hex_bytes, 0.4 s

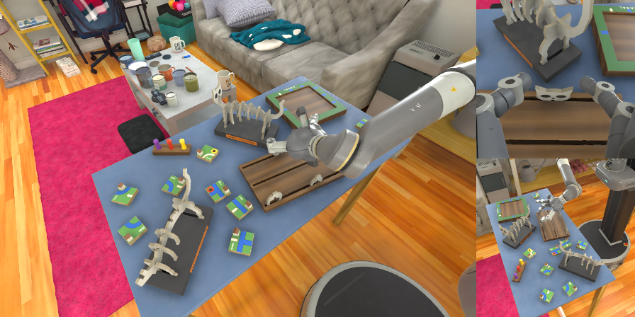R 127 530 519, -32 57 75, 91 -1 40, 65, tips 0 -45 176, 30 122 159, 0 43 178, -30 124 157. Camera 638, -3 77 63, 100 4 0

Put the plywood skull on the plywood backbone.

78C801853800800800919800800800800800800800800800800800800
